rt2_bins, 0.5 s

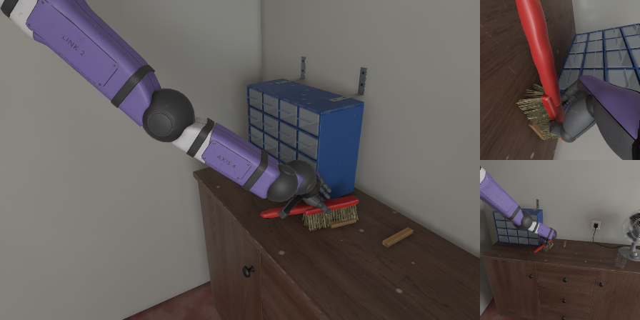R 586 -144 56, 63 -20 -75, 25 97 -5, 30, tips 15 21 122, 21 66 123, 4 66 123, -13 59 119, -27 60 108. Camera 50 -705 579, 41 80 -44, 88 -48 -5

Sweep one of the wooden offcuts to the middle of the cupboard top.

0 132 123 128 128 128 120 213 128 128 128 128 128 128 128 128 128 128 128 128 128 128 128
